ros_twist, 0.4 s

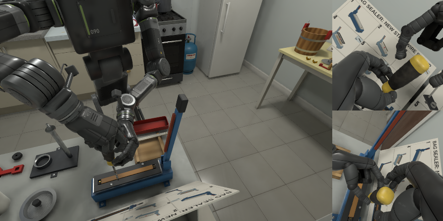R 554 -181 282, -9 -16 -98, 50 84 -18, 52, tips 15 13 124, 24 80 125, 6 81 126, -10 41 65, -22 40 59. L 553 -177 211, 46 -87 -20, -88 -47 1, 19, tips 14 -31 124, 24 -65 125, 6 -65 125, -10 -43 56, -22 -42 51. Base. Camera 877 -176 659, -63 38 -68, 52 85 -1

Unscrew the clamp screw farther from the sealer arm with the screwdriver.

right_twist: {linear: {x: 0.007, y: -0.062, z: -0.001}, angular: {x: 0.00, y: -0.01, z: -1.86}}
right_gripper: {position: 0.052}
right_thumb: {thumb_x: 0.000, thumb_y: 0.000, thumb_z: 0.000}
right_index: {index_x: 0.000, index_y: 0.000, index_z: 0.000}
right_middle: {middle_x: 0.000, middle_y: 0.000, middle_z: 0.000}
right_ring: {ring_x: 0.000, ring_y: 0.001, ring_z: 0.003}
right_little: {little_x: 0.002, little_y: 0.000, little_z: 0.002}
left_twist: {linear: {x: 0.008, y: -0.063, z: -0.003}, angular: {x: 0.01, y: 0.01, z: -0.14}}
left_gripper: {position: 0.004}
left_thumb: {thumb_x: 0.000, thumb_y: 0.000, thumb_z: 0.000}
left_index: {index_x: 0.000, index_y: 0.000, index_z: 0.000}
left_middle: {middle_x: 0.000, middle_y: 0.000, middle_z: 0.000}
left_ring: {ring_x: 0.000, ring_y: 0.000, ring_z: 0.000}
left_little: {little_x: 0.000, little_y: 0.000, little_z: 0.000}
cmd_vel: {linear: {x: 0.000, y: 0.000}, angular: {z: 0.000}}
